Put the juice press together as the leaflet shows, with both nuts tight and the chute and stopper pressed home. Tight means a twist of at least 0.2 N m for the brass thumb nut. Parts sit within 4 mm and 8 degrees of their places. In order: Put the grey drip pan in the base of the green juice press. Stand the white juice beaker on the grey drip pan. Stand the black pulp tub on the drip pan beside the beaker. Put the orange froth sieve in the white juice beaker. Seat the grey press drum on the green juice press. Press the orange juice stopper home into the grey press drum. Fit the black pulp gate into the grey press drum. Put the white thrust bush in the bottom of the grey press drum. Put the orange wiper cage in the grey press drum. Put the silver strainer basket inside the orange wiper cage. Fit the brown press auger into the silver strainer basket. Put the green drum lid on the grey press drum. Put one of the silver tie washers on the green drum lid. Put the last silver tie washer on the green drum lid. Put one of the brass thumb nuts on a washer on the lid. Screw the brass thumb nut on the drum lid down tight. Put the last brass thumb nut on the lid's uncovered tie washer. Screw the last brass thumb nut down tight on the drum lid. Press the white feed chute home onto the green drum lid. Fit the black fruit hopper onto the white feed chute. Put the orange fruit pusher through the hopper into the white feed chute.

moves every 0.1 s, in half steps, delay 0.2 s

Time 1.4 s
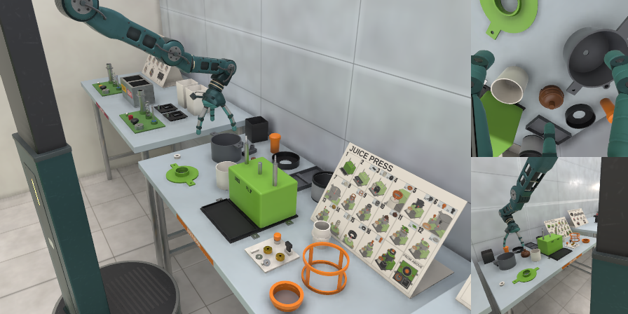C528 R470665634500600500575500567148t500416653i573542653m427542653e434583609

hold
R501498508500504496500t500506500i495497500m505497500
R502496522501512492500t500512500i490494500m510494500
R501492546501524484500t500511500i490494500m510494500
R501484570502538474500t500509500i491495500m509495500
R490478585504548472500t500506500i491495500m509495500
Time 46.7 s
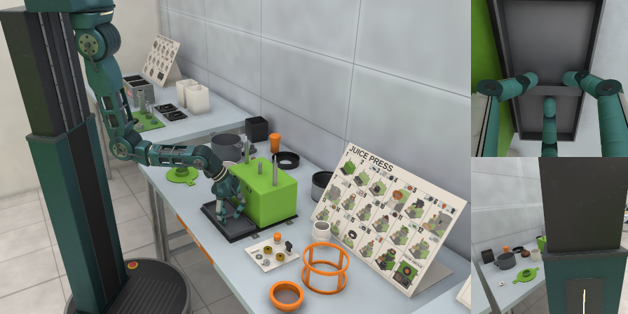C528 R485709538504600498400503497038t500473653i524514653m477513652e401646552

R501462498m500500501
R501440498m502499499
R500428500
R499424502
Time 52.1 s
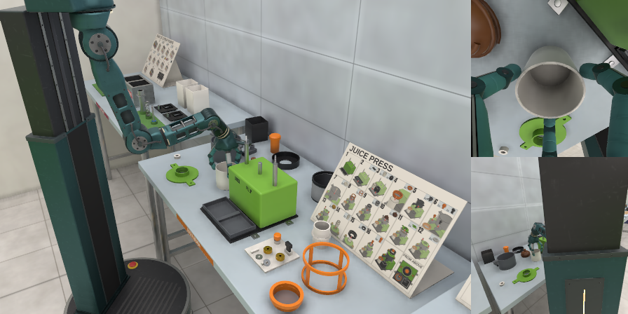C528 R483696599500600500426500433089t500447653i546526652m455526653e409645561

Rt500521496i473484493m527484493
Rt500517497i477487495m523487495
Rt500514498i482489496m518490496
Rt500511498i485491497m515491497
Rt500510499i487492498m513492498
Rt500509499i488493498m512493498
R500496500t500508499i489493498m511494498
R500490500
R502476501t500509499i488493498m512493498
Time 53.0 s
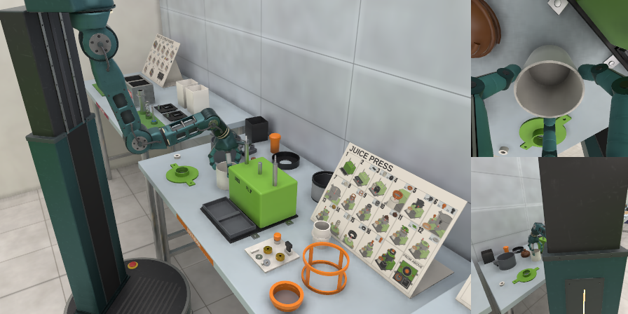C528 R483696599500600500426500433083t500450652i543525652m458524652e409645561

R505458504
R515440507
R529426515
R545426523
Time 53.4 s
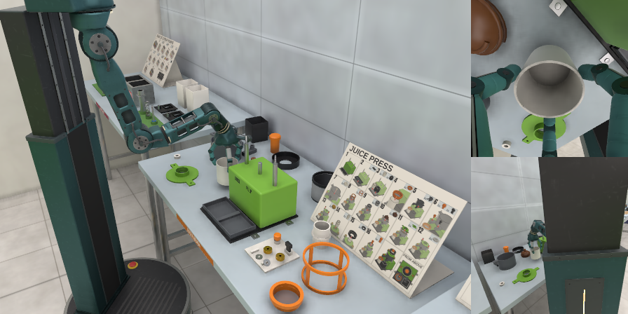C528 R484688600501600500426501433083t500450652i543525652m458524652e412644562

R563436533
R578452540
R589466543
R590482544
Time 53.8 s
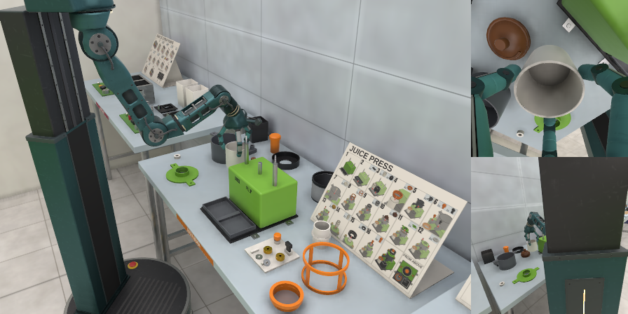C528 R497674606500600500426500433083t500450652i543525652m458524652e427638569

R586492543
R569500535
R548502523
R526502513
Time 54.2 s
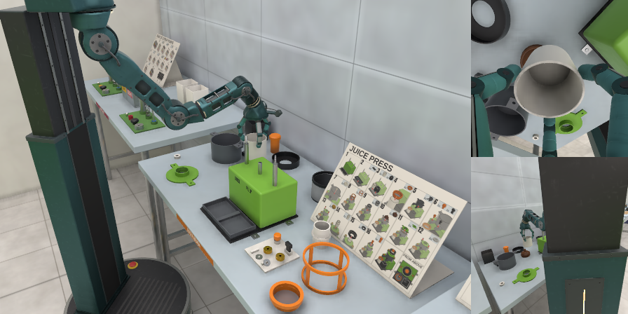C528 R515672615499600500426500433083t500450652i543525652m458524652e443627577

hold
hold
hold
R500496500
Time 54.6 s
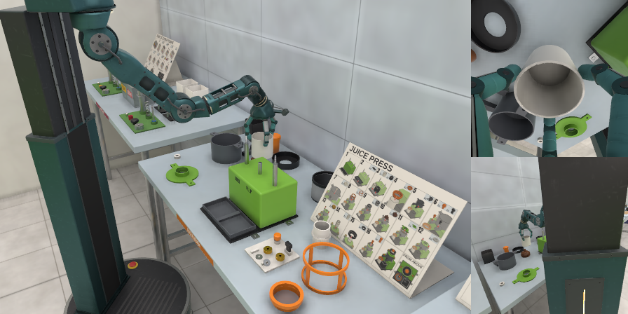C528 R518672617500600500426500433083t500450652i543525652m458524652e446624578

R500484500e500484500
R500468500e500466500
R500454500e500456500
R498446499e502456501
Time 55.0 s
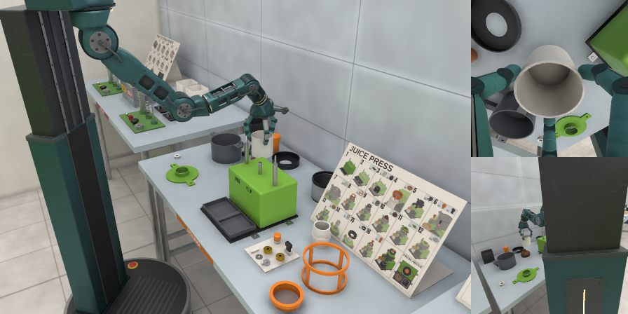C528 R519668617500600500426500433083t500450652i543525652m458524652e446621578

R498450499e502458501
R501458498e500458500
R501460498e500458500
R500462500e500458500
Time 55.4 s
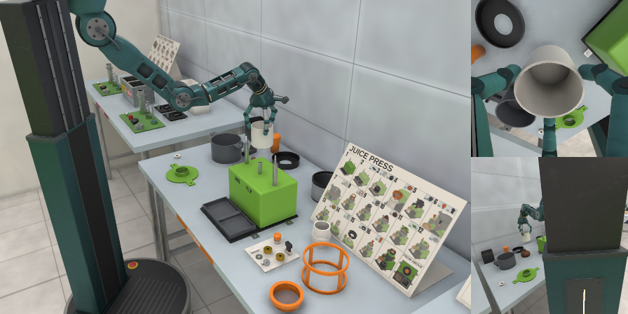C528 R518658617500600500426500433083t500450652i543525652m458524652e446611578

R500474500e500464500
hold
hold
hold
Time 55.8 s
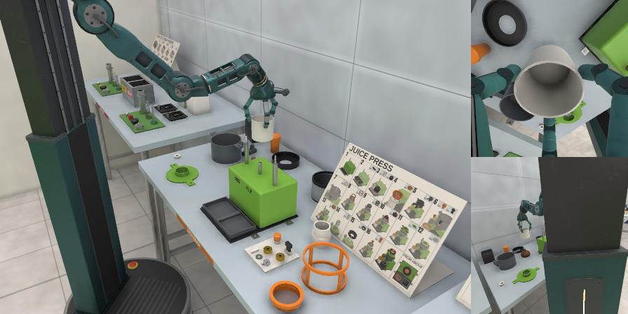C528 R519652617500600500426500433083t500450652i543525652m458524652e446604578

hold
hold
B497500502
B487500510
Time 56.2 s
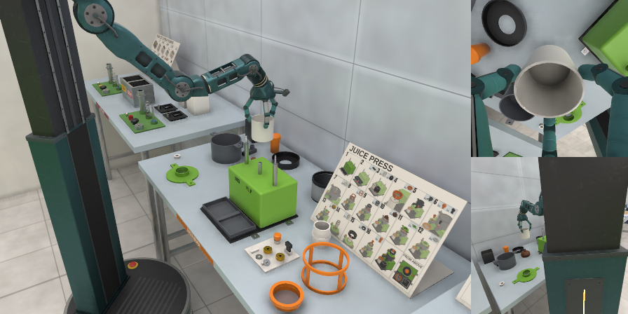C528 R519653617500600500426500433083t500450652i543525652m458524652e446604578

B471500519
B457500522
R485492505 B450500524
B450500527
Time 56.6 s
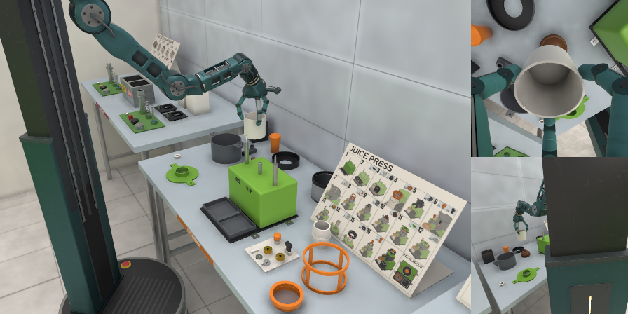C528 R504654629499600500431500428083t500450652i543525652m458524652e433604585

B456500524
B469501515
R513504496 B487501503
R514506495
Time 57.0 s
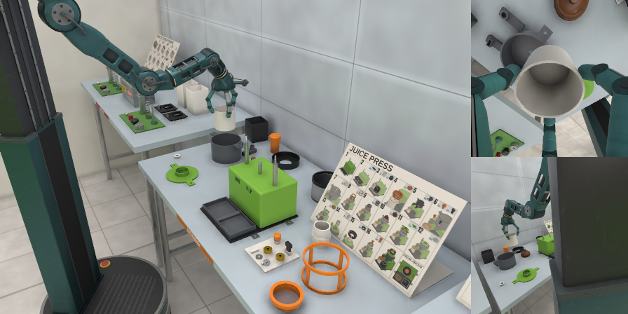C528 R476652644501600500437501422083t500450652i543525652m458524652e412605594

hold
hold
hold
hold
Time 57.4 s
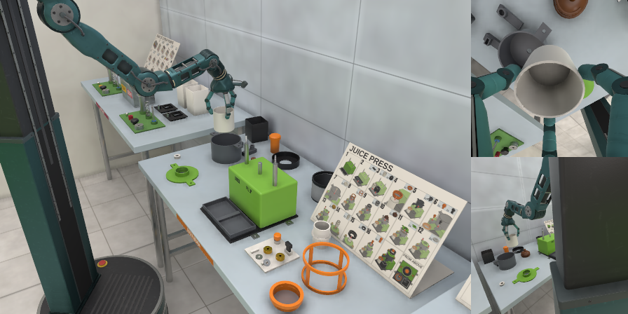C528 R480653642500600500436500423083t500450652i543525652m458524652e412605593

R496496501
hold
hold
hold
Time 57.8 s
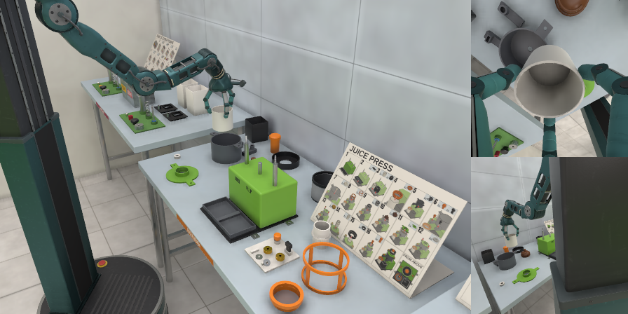C528 R478652643500600500437501423083t500450652i543525652m458524652e412604593

R506496497503492494500 B500500500
R512492495506482489500
R523490487509468481500
R536486483512454472500
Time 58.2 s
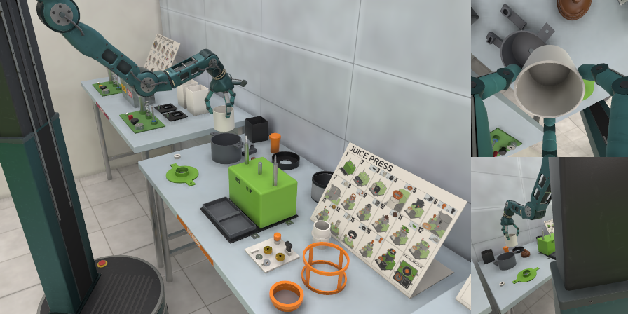C528 R480652643504600503442504419083t500450652i543525652m458524652e412605592

R543484479510448466500
R545484478506446462500
R543484476502446458500
R543482476499446457500
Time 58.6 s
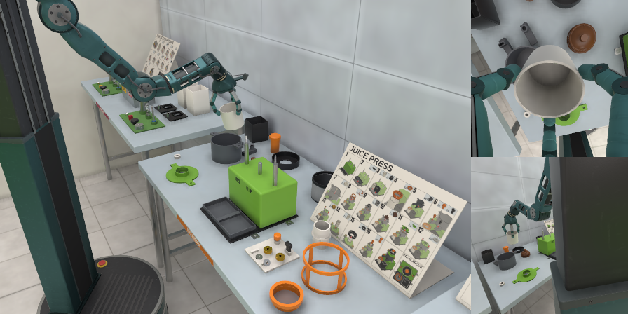C528 R489649639525596515479520404083t500450652i543525652m458524652e412608585

R542484475493448457500
R542484472486450456500
R542484469482450457500
R542482466476450459500
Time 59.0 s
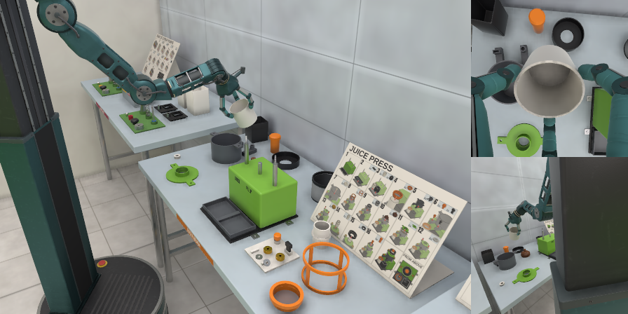C528 R499645634547585524523515404083t500450652i543525652m458524652e414608580

R541480465468450465500
R540480463460450471500
R539478459457452477500
R536478456455452481500
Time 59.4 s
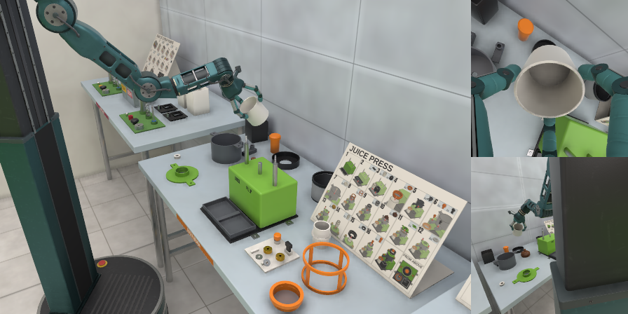C528 R508641626559576526558483420083t500450652i543525652m458524652e421602578

R530478453454452482500
R526478452453452484500
R520478451453450484500
R518478451453450484500i487492498m512492498
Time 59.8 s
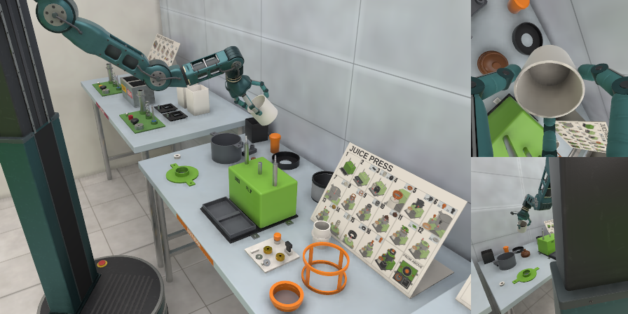C528 R515637616561576522576452457083t500450652i543525652m458524652e430593579

R513480450451452485500
R509478448451452485500
R505478446451452485500
R498478445451452488500
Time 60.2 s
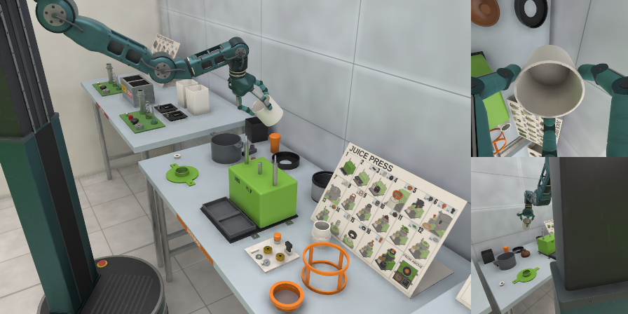C528 R518632604562576518577436507083t500450652i543525652m458524652e433588579

R492480444451452488500
R490480444451452488500
R485480446449452489500
R480480445449452489500
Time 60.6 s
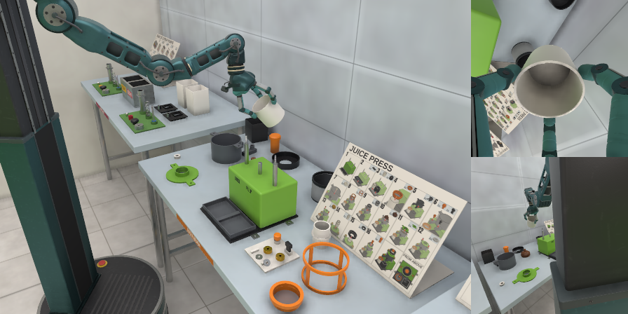C528 R517628592563577513559442555083t500450652i543525652m458524652e430592579

R474480445451450491500
R470480446449450492500
R465482448449452495500
R461484449450452499500
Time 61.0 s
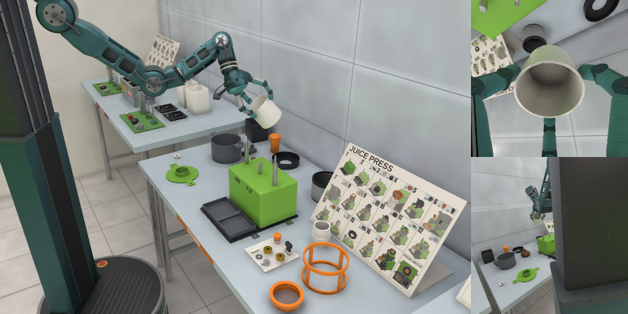C528 R512623580563577508528467590083t500450652i543525652m458524652e423602576

R460488450454450507500
R460494453457450515500i488492498m512492498
R459498456459452524500i488492498m512492498
R458500457463452528500i488492498m512492498
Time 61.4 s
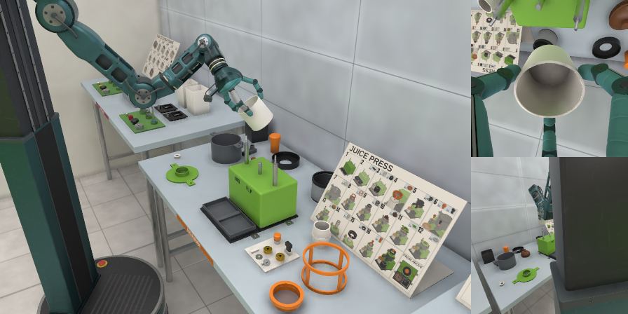C528 R503621569557582504492501600083t500450652i543525652m458524652e415609572

R456500461469450531500i488492498m512492498
R455506463473448536500i488492498m512492498
R456526464477448534500i488492498m512492498
R456552467483450532500i488492498m512492498
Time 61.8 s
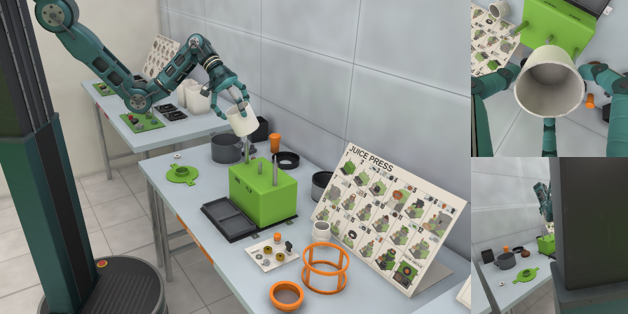C528 R493621560535594500454517587083t500450652i543525652m458524652e413611568

R457580471489454532500i488492498m512491498
R461598476493456531500i488492498m512491498
R466604477496460525500i488492498m512491498
R470602482499466520500i488492498m512491498
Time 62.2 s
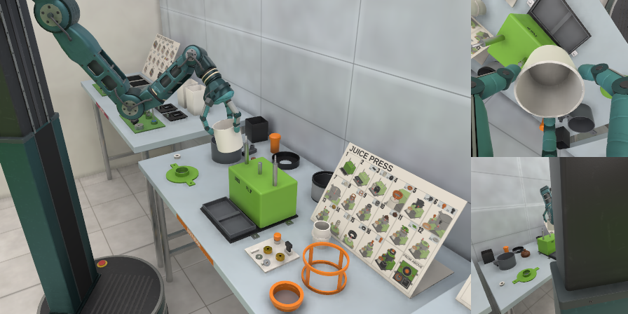C528 R483638553512599499423509563083t500450652i543525652m458524652e406616563

R479594489499478514500i488492498m512491498
R489584494501490507500i488492498m512491498
R496578498500496503500i488492498m512491498
R500576500i488492498m512491498
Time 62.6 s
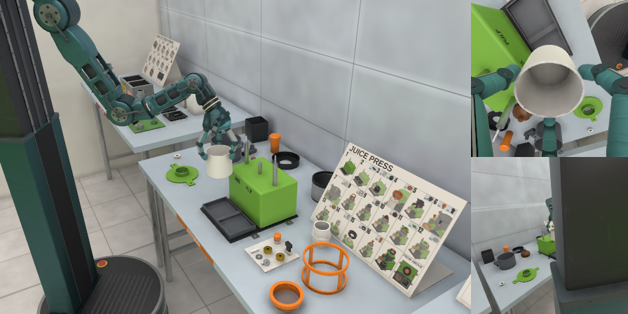C528 R479659551500600500412500548083t500450652i543525652m458524652e400619561

R500576500i488492498m512491498
R499576501i488492498m512491498
R499572501i488492498m512491498
R500566500i488492498m512491498
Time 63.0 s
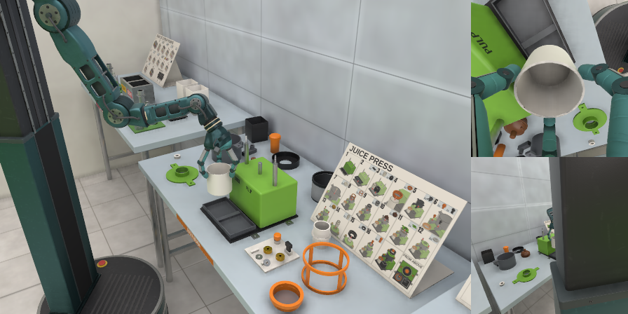C528 R478676551499600500412499548083t500450652i543525652m458524652e397620561

R500550500i488492498m512491498
R500530500i488492498m512491498
R500514500i488492498m512491498
Ri488492498m512491498
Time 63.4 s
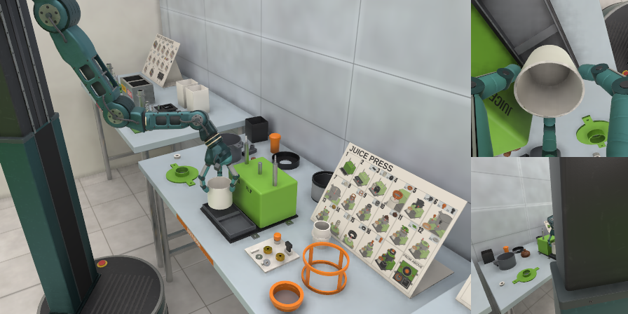C528 R478687551499600500412500548083t500450652i543525652m458524652e398620561

Ri488492498m512491498
Ri488492498m512491498
Ri488492498m512491498
R499500501500500497500i488492498m512491498
R499502501i488492498m512491498
R499504501500500497500i488492498m512491498
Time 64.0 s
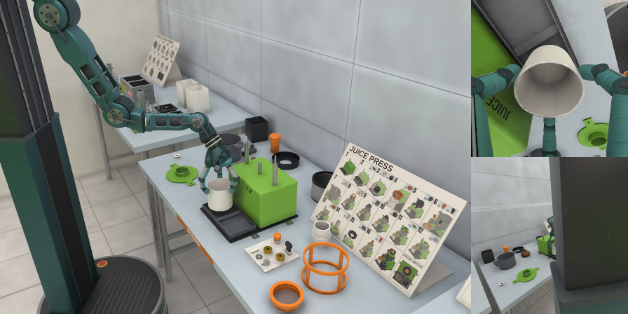C528 R478688551500600500412500548083t500450652i543525652m458524652e397620561

R500504500i488492498m512491498
R500508500i488492498m512491498
R500512500i488492498m512491498
R500518500i488492498m512491498
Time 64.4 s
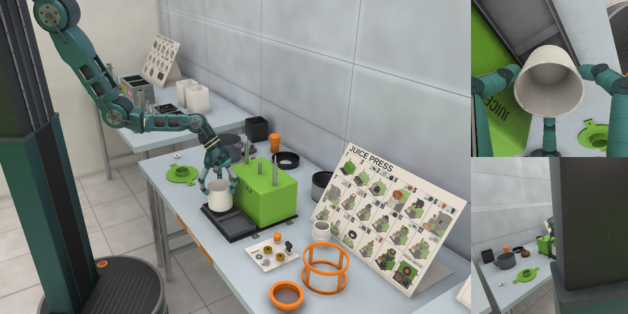C528 R478689551502600500412502548083t500450652i543525652m458524652e397620561

R500518500i488492498m512491498
R500514500i488492498m512491498
R500510500i488492498m512491498
R500508500i488492498m512491498
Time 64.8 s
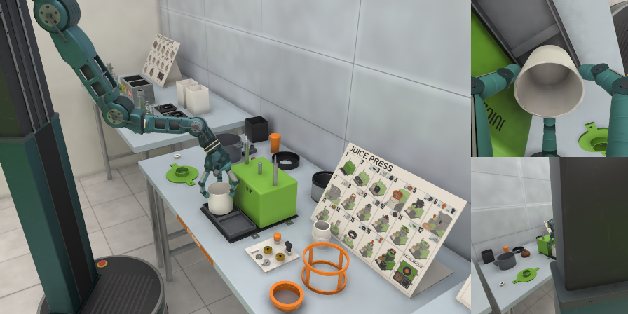C528 R478692551502600500412502548083t500450652i543525652m458524652e397620561

R500506500i488492498m512491498
Ri488492498m512491498
Ri488492498m512491498
Ri488492498m512491498
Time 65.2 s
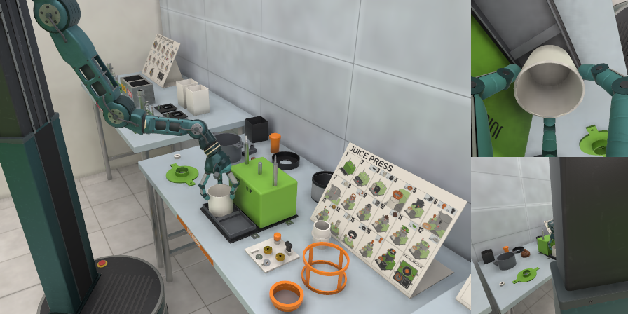C528 R478694551502600500412502548083t500450653i543525652m458525652e398620561

Ri488492498m512491498
Rt500507500i491494499m509493499
Rt500502500i497498500m503498500
Rt500499500i501500500m499500500
Rt500499500i501501500m499501500
Rt500498500i502501500m498501500
Rt500498500i502501500m498501500
Rt500494500i505503500m495503500
Rt500495500m495503500
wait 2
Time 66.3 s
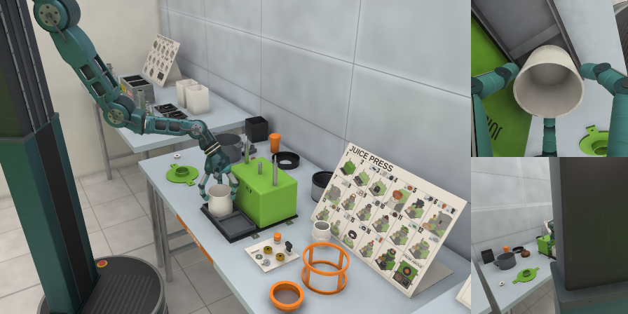C528 R478694551502600500412502548093t500445653i547527652m453527653e398620561

hold
hold
R500490500t500495500i505503500m495503500
R500476500t500489500i510506500m490506500
R500454500
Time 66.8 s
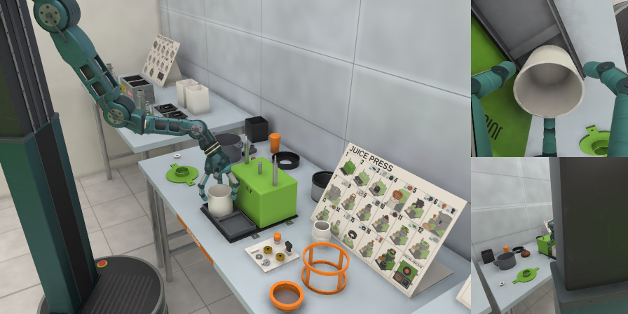C528 R478693551502600500412502548100t500442653i550529652m450529653e398620561

R500434500
R498424504i502501500
R497420511
R496422531500502503500
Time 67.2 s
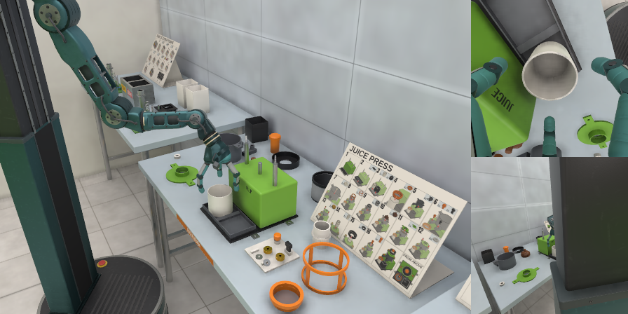C528 R478680551502600500412502548120t500432653i559534652m441534653e395621561

R495426554500506503500
R491430573501508501500
R488432587501508501500
R486432591500508503500
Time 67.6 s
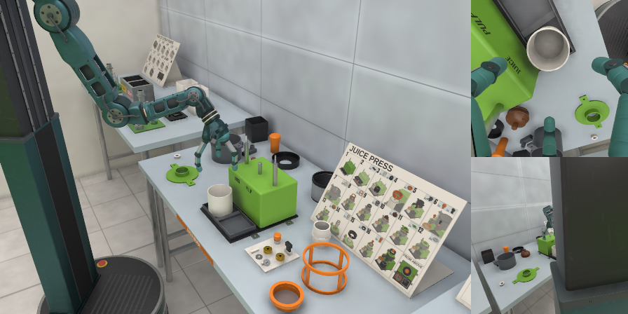C528 R477664562502600500414502551120t500432653i559534652m441534653e396621565

R486430591500508503500
R488430590500508503500
R489432592501510501500
R489436589501510501500
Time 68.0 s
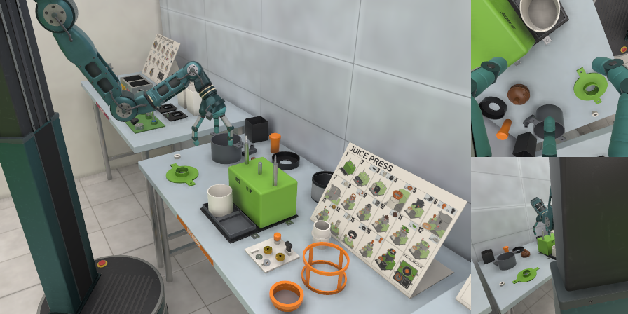C528 R473649581501600500417501556120t500432653i559534652m441534653e401618573

R488440582500508503500
R492454562
R494470541500502500500
R496486517500502500500
